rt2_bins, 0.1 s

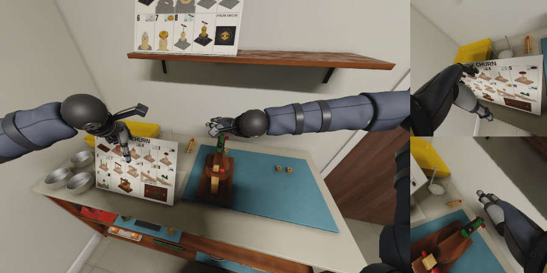R 550 -145 285, 22 3 -97, 96 15 22, 27, tips 60 102 74, 26 142 98, 4 148 108, -17 137 105, -41 115 93. L 521 200 316, 0 0 -100, -96 -26 0, 96, tips 15 13 123, 24 -106 124, 6 -106 125, -10 -40 66, -21 -39 59. Base. Camera 135 -13 648, 77 -12 -63, -15 -99 0

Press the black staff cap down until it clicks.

0 128 128 128 128 128 128 230 125 120 132 125 107 139 128 101 134 129 108 135 129 120 132 128 128 128 128 128 128 0 128 128 128 128 128 128 128 128 128 128 128 128 128 128 128 128 128 128
